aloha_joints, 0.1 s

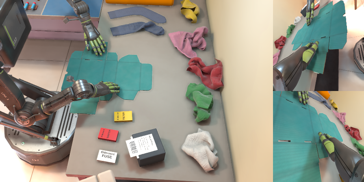R joints 22 17 -10 102 44 -89 -34, 477 -155 752, 1 -2 -100, 58 81 -1, 29, tips 56 104 75, 27 143 97, 3 152 103, -18 145 97, -40 121 88. L joints 33 70 -56 123 67 -46 -7, 369 217 751, 1 2 -100, -58 81 1, 30, tips 56 -104 74, 27 -143 97, 6 -155 101, -17 -144 98, -40 -123 85. Torso joints 338. Base. Camera 698 -933 1853, -3 61 -79, 100 6 0
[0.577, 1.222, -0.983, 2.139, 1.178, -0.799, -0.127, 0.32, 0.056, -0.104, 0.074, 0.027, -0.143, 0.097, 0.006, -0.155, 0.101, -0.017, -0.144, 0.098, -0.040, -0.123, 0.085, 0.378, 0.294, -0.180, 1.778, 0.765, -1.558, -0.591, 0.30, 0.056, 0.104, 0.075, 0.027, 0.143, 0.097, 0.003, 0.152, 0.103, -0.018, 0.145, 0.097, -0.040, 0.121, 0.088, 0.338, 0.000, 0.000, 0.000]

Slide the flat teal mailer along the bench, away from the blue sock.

[0.576, 1.221, -0.995, 2.154, 1.165, -0.842, -0.109, 0.16, 0.056, -0.104, 0.074, 0.027, -0.142, 0.097, 0.010, -0.143, 0.112, -0.018, -0.145, 0.097, -0.040, -0.123, 0.085, 0.378, 0.281, -0.194, 1.773, 0.741, -1.592, -0.590, 0.15, 0.056, 0.104, 0.075, 0.027, 0.143, 0.097, 0.009, 0.143, 0.112, -0.018, 0.145, 0.098, -0.040, 0.123, 0.085, 0.338, 0.000, 0.000, 0.000]
